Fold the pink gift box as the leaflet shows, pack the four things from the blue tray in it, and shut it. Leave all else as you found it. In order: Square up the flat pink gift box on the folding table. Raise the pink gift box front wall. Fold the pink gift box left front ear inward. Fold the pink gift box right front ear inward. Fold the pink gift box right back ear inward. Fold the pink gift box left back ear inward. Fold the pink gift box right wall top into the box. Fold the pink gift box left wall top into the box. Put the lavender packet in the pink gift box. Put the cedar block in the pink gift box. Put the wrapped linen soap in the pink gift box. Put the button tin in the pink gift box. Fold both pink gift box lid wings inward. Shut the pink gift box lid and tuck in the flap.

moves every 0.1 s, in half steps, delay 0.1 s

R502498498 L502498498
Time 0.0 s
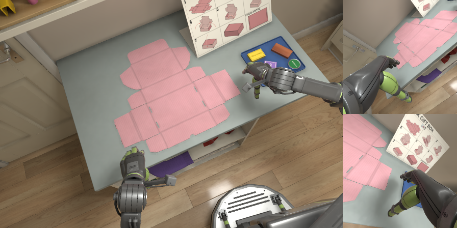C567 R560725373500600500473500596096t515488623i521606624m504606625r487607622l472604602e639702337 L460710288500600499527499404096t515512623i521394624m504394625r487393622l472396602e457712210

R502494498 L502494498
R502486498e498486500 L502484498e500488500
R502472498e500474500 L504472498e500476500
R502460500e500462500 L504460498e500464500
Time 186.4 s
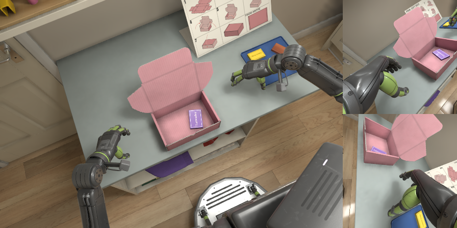C567 R561728378500600500404500527096t515488623i524606624m507606625r490540566l478539559e646704336 L444711310525596515508514401062t515492624i521415626m504414625r488415621l473412609e441703213

R574514582500516500500
R572514579500518500500
R572512579502518498500
R572512579502516498500
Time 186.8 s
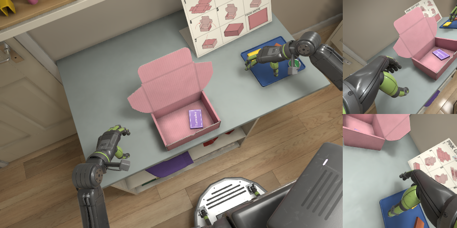C567 R577731396500600500408500539096t515488623i524606624m507606625r490540566l478539559e650701335 L444711310525596515508514401062t515492624i521415626m504414625r488415621l473412609e441703213

R572512581502516500500
R572512581500518500500
R572512579500518500500
R572512577502516500500
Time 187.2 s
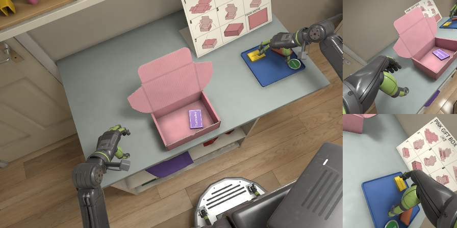C567 R592735414500600499414500551096t515488623i524606624m507606625r490540566l478539559e647699338 L444711310524596515508514401062t515492624i521415626m504414625r488415621l473412609e441703213

R572512579502516500500
R567512575502516498500
R540506546502510498500
R513500513
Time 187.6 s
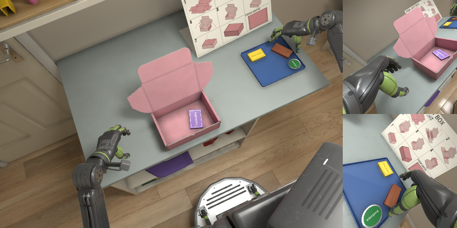C567 R605737429500600500419500559096t515488623i524606624m507606625r490540566l478539559e640695344 L444711310524596515508514401062t515492624i521415626m504414625r488415621l473412609e441703213

hold
hold
hold
hold
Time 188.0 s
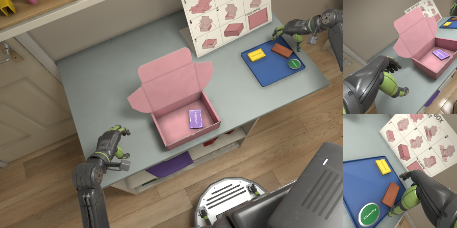C567 R605737429500600500420500559096t515488623i524606624m507606625r490540566l478539559e640695344 L444711310524596515508514401062t515492624i521415626m504414625r488415621l473412609e441703212

R500526500
R500550500
R500554498
R502540498
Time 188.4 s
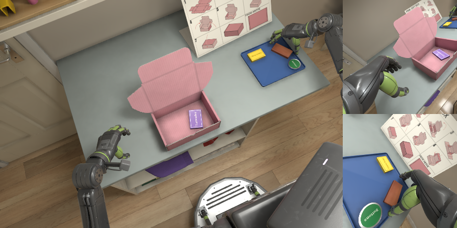C567 R605745429500600500420500559096t515488623i524606624m507606625r490540566l478539559e638698343 L444711310524596515508514401062t515492624i521415626m504414625r488415621l473412609e441703212

R500530498500500500500
R502520498
R500508498
R500504496
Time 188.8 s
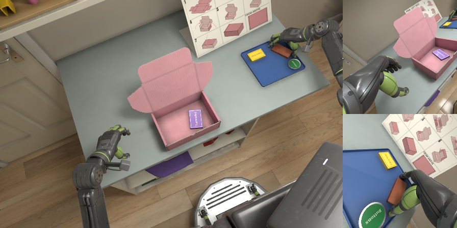C567 R605750430500600501420499559096t515488623i524606624m507606625r490540566l478539559e637699343 L444711310524596515508514401062t515492624i521415626m504414625r488415621l473412609e441703213

Rm499500501
Rt500510501i500495501m500494500
hold
Rt500508501i500493501m500494501
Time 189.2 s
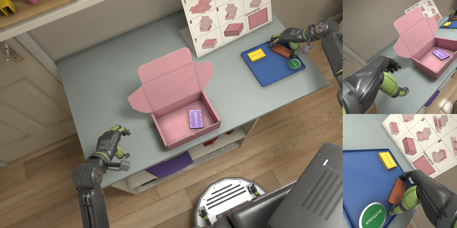C567 R605750430499600501420499559092t515496624i524602625m506604624r490540566l478539559e637700343 L444711310525596515508514401062t515492624i521415626m504414625r488415621l473412609e441703213

Rt500507500i500494500m500493501
Rt500507500i500495500m500493501
R504504496t500503500i500498500
Rt500500501i500501500m500494500
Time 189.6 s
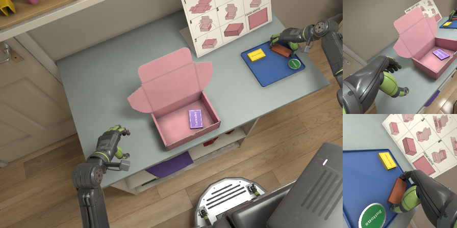C567 R605750430499600501420499559084t515500624i524598625m507601625r490540566l478539559e637700343 L444711310525596515508514401062t515492624i521415626m504414625r488415621l473412609e441703213

Rt500499500
Rm500494501
Rt500502500i499498501m500498501
Rt500507501i499495501m500495501r500500499l501500499
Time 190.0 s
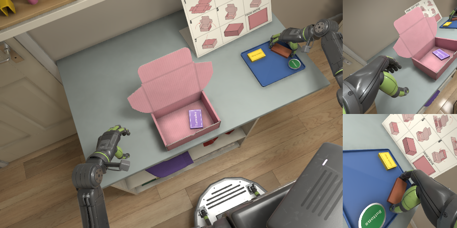C567 R605750430499600501420499559084t515499624i524598625m507598625r490540566l478539559e637700343 L444711310525596515508514401062t515492624i521415626m504414625r488415621l473412609e441703213

Rt500513501i499493501m500493501r500500497l501500497
Rt500514501i500493501m500491501
Ri500493501r500500497l501501497
Rr500500497
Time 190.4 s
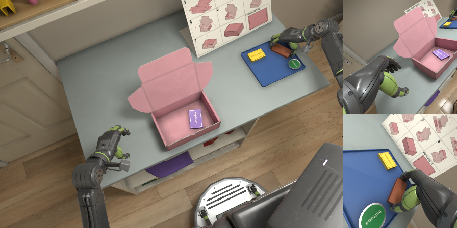C567 R605750430499600501420499559081t515501625i524597626m507597625r490540563l479539556e637700343 L444711310525596515508514401062t515492624i521415626m504414625r488415621l473412609e441703213

Rr500500497l501501498
Rr500500497l500500498
R504504496
R504500496r500501497l500500498
R504496496
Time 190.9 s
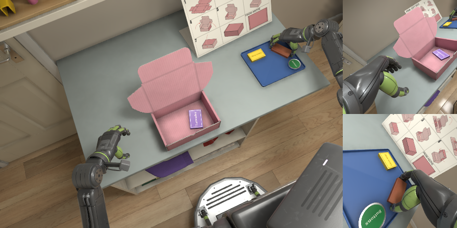C567 R605750430499600501420499559080t515501625i524597626m507597625r490540559l479540553e637699343 L444711310525596515508514401062t515492624i521415626m504414625r488415621l473412609e441703213

R502486496
R502472498t501513501m499492500r500501498l500501499
R500448498e514478505
R500432498
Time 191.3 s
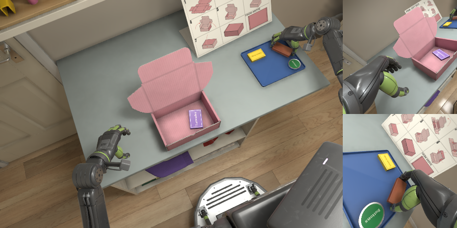C567 R605744429500600500420500559080t515501625i524596626m506596625r490541556l478541552e639697343 L444711310524596515508514401062t515492624i521415626m504414625r488415621l473412609e441703213

R500452498m500493500r499502499l500501499
R500480498
hold
hold
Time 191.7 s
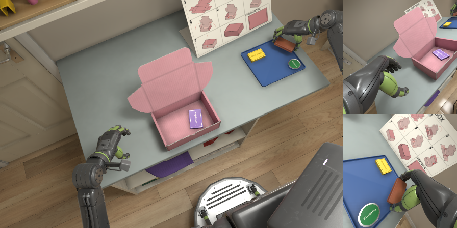C567 R605738429500600500420500559080t515501625i524596626m506596625r490543556l478542551e640695344 L444711310525596515508514401062t515492624i521415626m504414625r488415621l473412609e441703213

R472492467500498500500
R443484433500496500500
R432482417500494500500
R432482417
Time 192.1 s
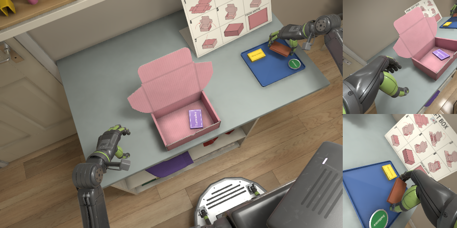C567 R596736418500600500418500557080t515501625i524596626m506596625r490543556l478542551e647699338 L444711310525596515508514401062t515492624i521415626m504414625r488415621l473412609e441703213

R432484419500494500500
R432486421500494500500
R432486421498494502500
R432484421498494502500
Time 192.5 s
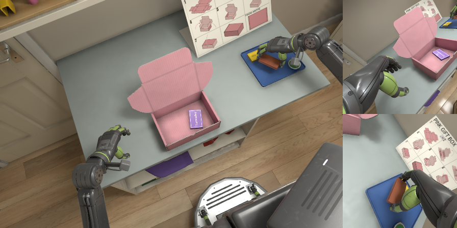C567 R581733401500600500416500554080t515501625i524596626m506596625r490543556l478542551e651701334 L444711310525596515508513401062t515492624i521415626m504414625r488415621l473412609e441703213

R432484421500494500500
R432484419500494500500
R432484419
R432484421498494500500
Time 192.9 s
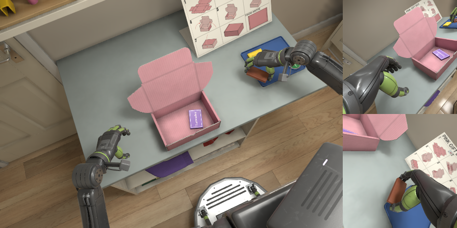C567 R566730383500600500414500551080t515501625i524596626m506596625r490543556l478542551e649704334 L444711310525596515508514401062t515492624i521415626m504414625r488415621l473412609e441703213

R432486423
R432486423500494502500
R427486425500494502500
R423486430500494500500
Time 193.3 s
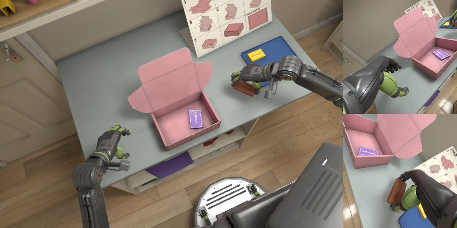C567 R551727366500600500412500547080t515501625i524596626m506596625r490543556l478542551e641708337 L444711310525596515508514401062t515492624i521415626m504414625r488415621l473412609e441703213

R417490438498494500500
R413492444498494502500
R408496452500494502500
R406496460500494500500
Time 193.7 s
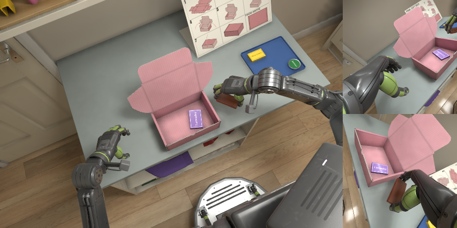C567 R531726354500600500410500543080t515501625i524596626m506596625r490543556l478542551e623711341 L444711310525596515508514401062t515492624i521415626m504414625r488415621l473412609e441703213

R404496463500494500500
R404498465500494500500t499514500i500493501
R404498465500494502500
R404498465
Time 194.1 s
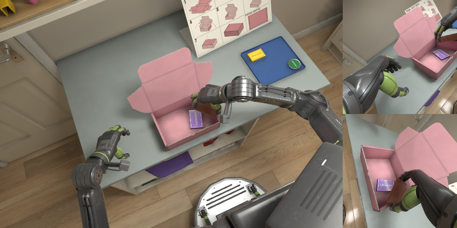C567 R510726346500600499408501539080t514501625i524596626m506596625r490543556l478542551e601711342 L444711310525596515508514401062t515492624i521415626m504414625r488415621l473412609e441703213

R404498465502496502500
R404500465502494502500
R413514468500494502500
R431534473500496500500t501514501e445496477
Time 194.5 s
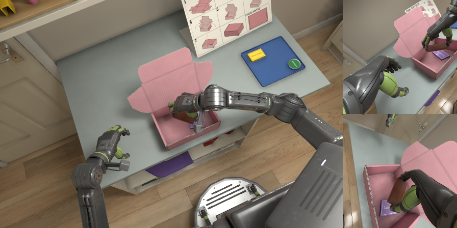C567 R489727339500600500406500535080t514501624i524596626m506596625r490543556l478542551e582709338 L444711310525596515508514401062t515492624i521415626m504414625r488415621l473412609e441703213

R463560484
R490576496
R506582500500500502500
R506572500
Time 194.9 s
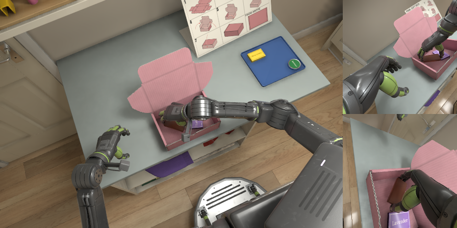C567 R483742337500600500406500535080t514501625i524596626m506596625r490543556l478542551e581714334 L444711310525596515508514401062t515492624i521415626m504414625r488415621l473412609e441703213

R504554500
R502532500
R502514498
hold
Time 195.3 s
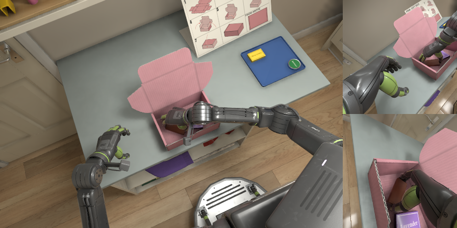C567 R483750337499600500406499535080t515500625i524596626m506595625r490543556l478542551e582717332 L444711310525596515508514401062t515492624i521415626m504414625r488415621l473412609e441703213

hold
Rt502514500m500494500
Rt501511500i500495500m500496500
R504502498t500504500i500499500m500499500
R504498498t500499500i500501500m500501500
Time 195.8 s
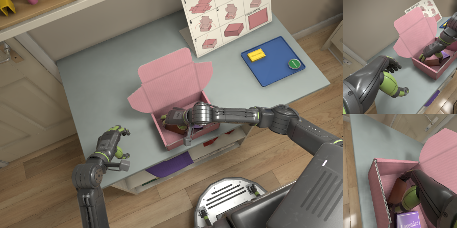C567 R483750337499600500406499535081t515500624i524596625m506596624r490543556l478542551e582717332 L444711310525596515508514401062t515492624i521415626m504414625r488415621l473412609e441703213

Rt500497501i500503501m500503501
R504496500t500495501m500505501
R504488500t500493500i500506499m500508501r500498504l500498504
R504476500i500505498m500508500r500499504l500499503
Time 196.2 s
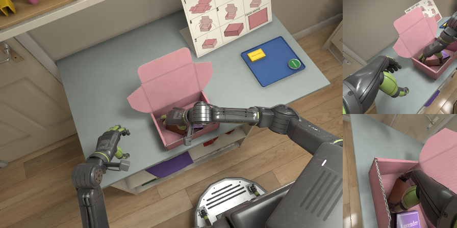C567 R484749337500600500406500535092t514493625i524600626m506601625r490542557l478541552e582717332 L444711310525596515508514401062t515492624i521415626m504414625r488415621l473412609e441703213

R502452498i500503499m500503500r500498507l501498506
R500434498r500500504l501500503
R502424498m500499500r500501503l500500503
R504420500t501507501i500493501m500494500r500499504l501500503
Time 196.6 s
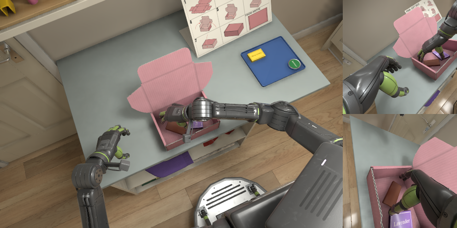C567 R484737337500600500406500535096t514491624i524603625m506604625r490542563l478540557e580712334 L444711310525596515508514401062t515492624i521415626m504414625r488415621l473412609e441703213

R512426503500502500500t501513501i500486501m500488500l501499503
R528442507500504500500t500512500i500488500m500488500e505474522
R559466519500510500500t500509499i500490499m500488500
R591484530500516500500t499500500i500501500m500498500
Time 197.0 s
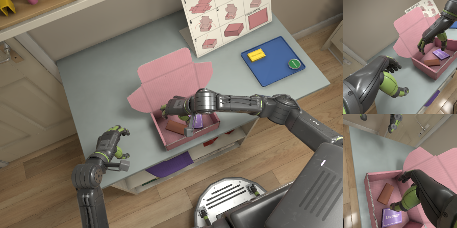C567 R490725339500600500408500538069t515505625i524588625m506590625r490540566l479539560e583708339 L443711310525596515508514401062t515492624i521415626m504414625r488415621l473412609e441703213

R606496535500518500500t500507500i500496500m500494500r500500498l500500498
R609498533500518500500t500503500i500498500m500499500r500500499l500500499
R607498533500518500500t500508500i500495500m500497500r500500499
R605498533500518498500t500499500i499500500r500500501l500500501
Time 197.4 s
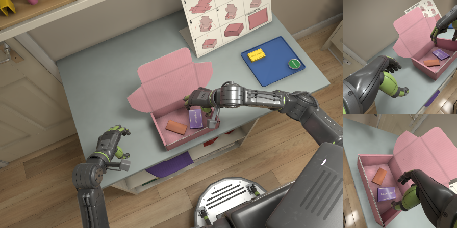C567 R512724347499600500414499550061t515510625i524585625m506587625r490540565l479539559e602712342 L444711310525596515508514401062t515492624i521415626m504414625r488415621l473412609e441703213

R604500535500520498500i499500500
R604500537500520498500i500501500
R602502543498518500500t500499500
R598504551500518500500
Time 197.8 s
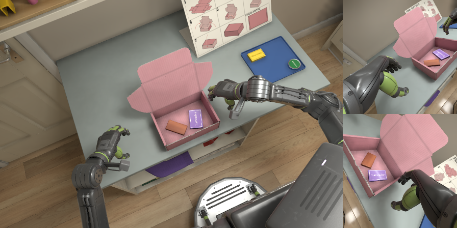C567 R534725356499600500422500562062t515508625i523585626m506586625r490540566l478539560e622712340 L444711310525596515508514401062t515492624i521415626m504414625r488415621l473412609e441703213

R591506562500520498500
R581510572500520500500e569480487
R568514583500520500500
R560516589500518500500
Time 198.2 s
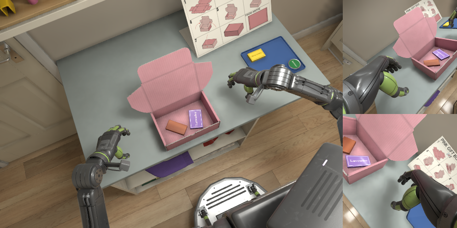C567 R551727372500600500432500573062t515508625i524586626m506586625r490540566l478539560e637709338 L444711310525596515508514401062t515492624i521415626m504414625r488415621l473412609e441703213

R556516593500518500500
R556518593500518500500
R556518593502518498500
R554518591502520500500
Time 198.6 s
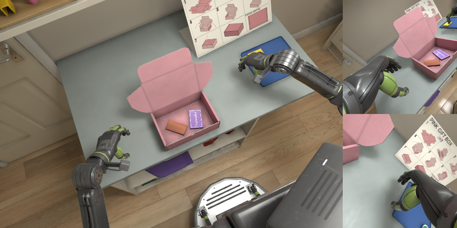C567 R563732392500600499442501582062t515508625i524586626m506586625r490540566l478539560e641707337 L444711310525596515508514401062t515492624i521415626m504414625r488415621l473412609e441703213

R554516593502520500500
R554516593502518500500
R552516593502518500500
R548516584502518500500
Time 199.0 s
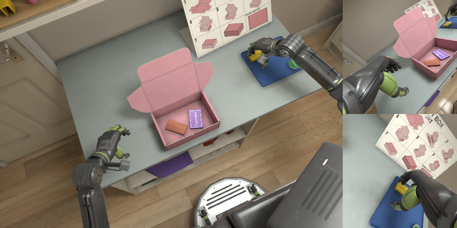C567 R574736413500600500455500589062t515508625i524586626m506586625r490540566l478539560e639705339 L444711310525596515508514401062t515492624i521415626m504414625r488415621l473412609e441703213

R532510552
hold
hold
R500496496
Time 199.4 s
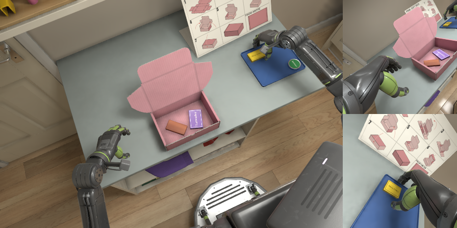C567 R578737420500600500459500591062t515508625i524586626m506586625r490540566l478539560e637704341 L444711310525596515508514401062t515492624i521415626m504414625r488415621l473412609e441703212

R500498498500502500500
hold
R498512506500500500500
R493534516500498500500
